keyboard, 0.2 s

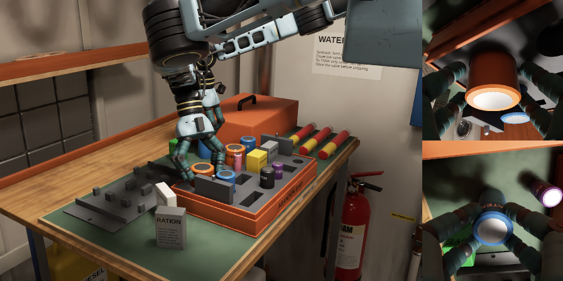R -20 389 1098, 0 100 0, 78 0 -63, 20, tips 19 -18 130, 19 18 130, -19 18 130, -19 -18 130. L -23 392 827, 18 91 -37, 90 0 44, 53, tips 19 35 130, 19 -34 131, -19 -34 130, -19 34 131. Base. Camera 1382, 0 36 93, 100 1 0

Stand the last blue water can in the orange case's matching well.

R> r4 s1 x15 L> r4
